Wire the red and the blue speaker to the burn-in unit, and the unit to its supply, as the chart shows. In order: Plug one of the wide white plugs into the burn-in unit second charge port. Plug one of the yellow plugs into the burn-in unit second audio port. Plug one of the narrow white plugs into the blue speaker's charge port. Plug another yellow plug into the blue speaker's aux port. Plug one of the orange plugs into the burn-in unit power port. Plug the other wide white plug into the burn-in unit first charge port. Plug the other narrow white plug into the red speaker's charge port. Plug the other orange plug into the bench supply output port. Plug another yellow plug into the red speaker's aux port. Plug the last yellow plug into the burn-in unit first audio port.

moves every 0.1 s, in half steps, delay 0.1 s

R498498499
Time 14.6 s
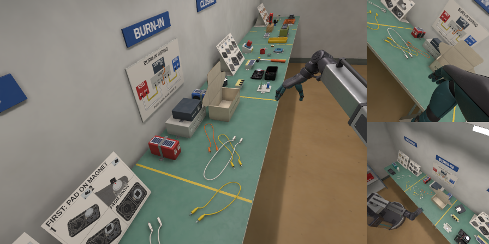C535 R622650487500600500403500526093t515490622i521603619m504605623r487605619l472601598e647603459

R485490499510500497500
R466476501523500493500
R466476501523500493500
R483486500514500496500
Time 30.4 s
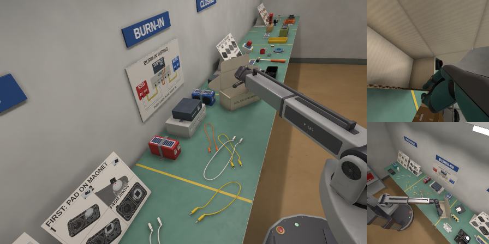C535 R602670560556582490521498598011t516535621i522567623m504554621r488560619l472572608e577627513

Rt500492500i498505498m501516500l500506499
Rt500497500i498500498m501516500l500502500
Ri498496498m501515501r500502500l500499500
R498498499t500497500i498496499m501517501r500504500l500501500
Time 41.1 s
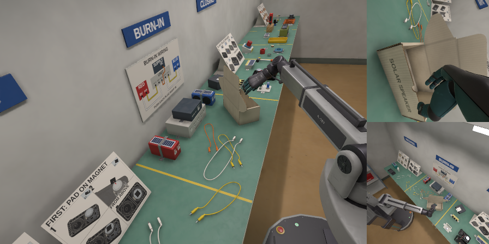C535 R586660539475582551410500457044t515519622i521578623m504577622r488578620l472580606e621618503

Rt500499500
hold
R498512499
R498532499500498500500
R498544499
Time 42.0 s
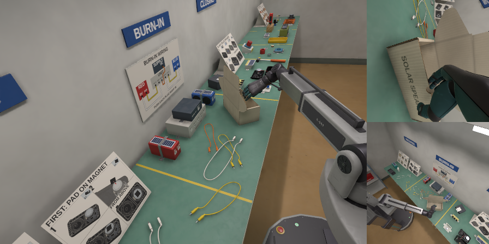C535 R586674539475582551410500456045t515518622i521577623m504578622r488578620l472578607e622630504

R498538499t500507500i500493500m500493500r500494500
R496526499t500504500i500492500m500491500r500494500
Rt500504500m500496500r500494500
R499500497t500503500m500496500
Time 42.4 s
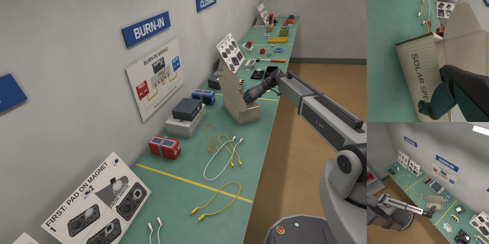C535 R586680539475582551410500456032t515523622i521569623m504570623r488572620l472570607e622635504

Rt500504500r500497500l500499500
Rt500504500i500496499m500496500r500495500l500496500
Rt500504500i500497500m500496500r500494500l500494500
Rt500505500i500499500m500496500r500494500l500494500
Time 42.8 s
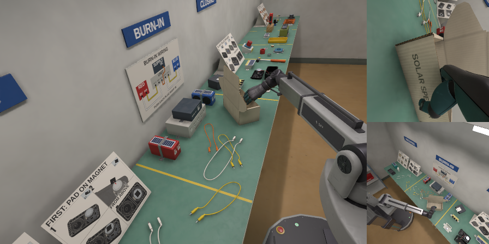C535 R586680539475582551410500456024t515527622i521565623m504566623r488566620l472568608e622635504

Rt500505500i500501500m500496500r500494500
Rt499504500m500496500r500494500l500496500
Rt499504500m500496500r500494500
Rt500505500m500496500r500494500l500497500
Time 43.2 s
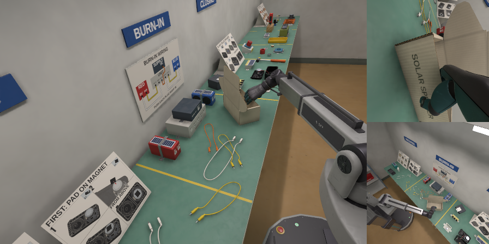C535 R586680539475582551410500456016t515533622i521566623m504561623r488557620l472561608e622635504

Rm500496500r500494500l500497500
Rt500504500m500496500l500497500
Rt500504500m500496500r500499499l500497500
Rt500504500m500496500l500497500
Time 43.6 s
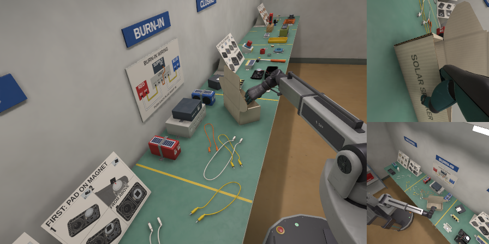C535 R586680539475582551410500456009t515537622i521566623m504556623r488552620l472558608e622635504

Rt500505500m500496500l500496499
Rt500504500m500501500
Rt501510495i500491498m500497498r500499500l501500500
Rt503525486i499482496m501492496r500497499
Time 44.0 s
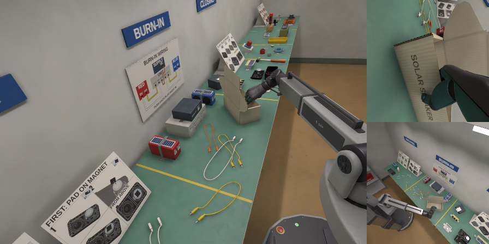C535 R586680539475582551410500456005t515541623i521566623m504555623r488553619l472554607e622635504

Rt506536475i499475492m501486493r501495498
Rt506535475i499479492m501485492r501494497
Rt506536475i500479492m501483492r501493497l500499500
Ri498480492m501484492r501494497l500498500
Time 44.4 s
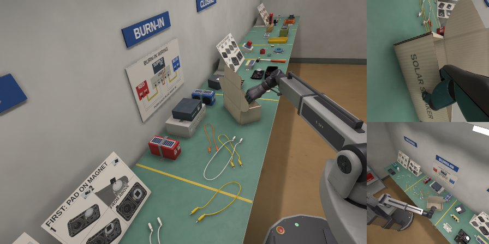C535 R586680539475582551410500456000t517544621i522557622m503554623r488552619l473555607e622635504

Rt505537474r501495498
hold
hold
hold
